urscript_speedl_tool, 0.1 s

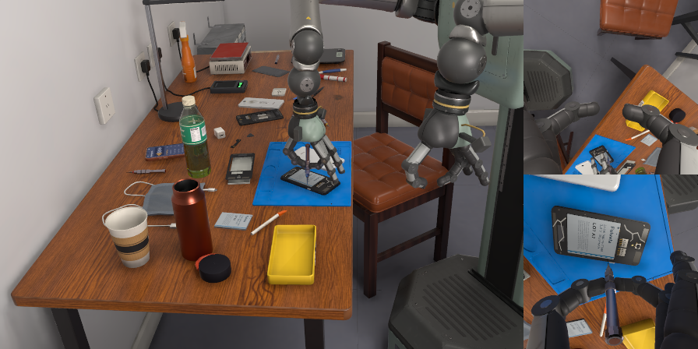R 61 702 1251, 0 100 -1, 89 0 -46, 5, tips 0 -13 129, 23 81 144, 0 10 131, -23 81 144. L 266 553 884, -17 98 -8, -91 -18 -37, 26, tips 0 23 129, 23 -102 129, 0 -21 131, -23 -102 129. Base. Camera 770, -4 49 87, 100 8 0

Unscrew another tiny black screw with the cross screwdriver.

speedl(in_tool([-0.010, -0.003, 0.005, 0.03, -0.01, 2.21]), a=5) # right
rq_move(255) # right
set_thumb([0.000, 0.000, 0.000]) # right
set_index([0.000, 0.000, 0.000]) # right
set_middle([0.000, 0.000, 0.000]) # right
set_ring([0.000, 0.000, 0.000]) # right
speedl(in_tool([0.000, 0.000, 0.000, 0.00, 0.00, 0.00]), a=5) # left
rq_move(201) # left
set_thumb([0.000, 0.000, 0.000]) # left
set_index([0.000, 0.000, 0.000]) # left
set_middle([0.000, 0.000, 0.000]) # left
set_ring([0.000, 0.000, 0.000]) # left
set_base([0.000, 0.000, 0.00])
